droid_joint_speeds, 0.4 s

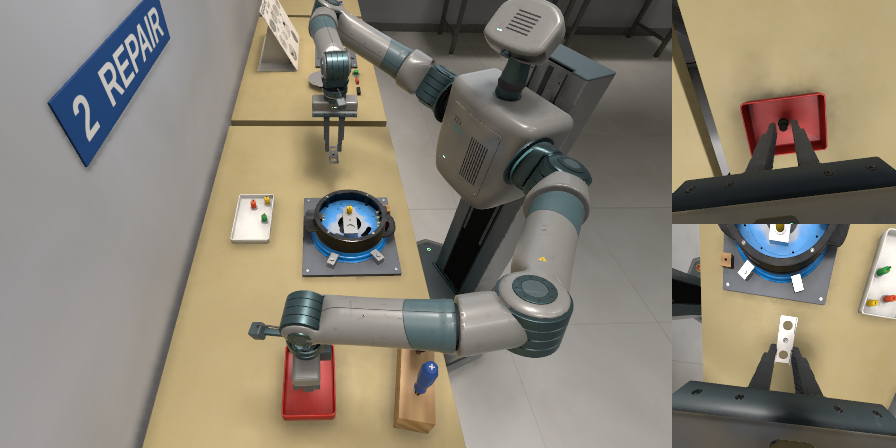R joints 118 59 -103 137 -72 87 8, 406 -268 138, 0 0 -100, 93 -36 0, 28. L joints 102 39 -110 73 -77 81 -170, 723 340 45, 0 0 -100, -36 -93 0, 28. Torso joints 576. Base. Camera 809 615 839, -29 -61 -74, -92 40 3

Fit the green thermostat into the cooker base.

[0.00, 0.00, 0.00, 0.00, 0.00, 0.00, 0.00, 1.00, 0.07, -0.18, 0.07, 0.13, 0.04, 0.06, 0.30, 0.78, 0.000, 0.000, 0.000, 0.000]
